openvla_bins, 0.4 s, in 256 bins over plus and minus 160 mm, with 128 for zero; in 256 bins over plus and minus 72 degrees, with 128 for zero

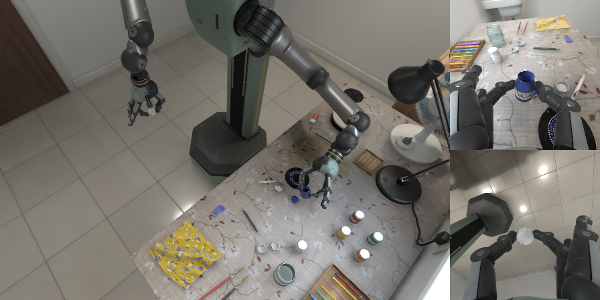R -279 -147 1010, 0 55 83, -89 38 -25, 24, tips 0 -22 144, 23 89 140, 0 20 146, -23 78 145. L 298 149 971, -62 78 1, -65 -53 54, 27, tips 0 23 144, 23 -78 145, 0 -21 146, -23 -78 145. Camera 965, 0 -55 -83

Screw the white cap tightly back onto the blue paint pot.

128 128 128 128 128 128 19 128 128 128 128 128 128 128 128 128 128 128 128 103 122 126 129 131 134 24 128 128 128 128 128 128 128 128 128 128 128 128
